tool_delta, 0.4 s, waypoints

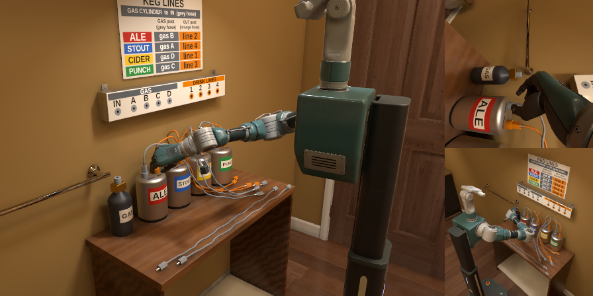R -231 493 1196, -46 71 53, -84 -16 -51, 12, tips 14 27 124, 15 66 126, 7 42 71, -10 41 62, -22 40 58. Base. Camera 727, 0 32 95, 100 -1 0

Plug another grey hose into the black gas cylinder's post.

R576486450512535538499t500500500i500500500m499502503r500499503l500500501
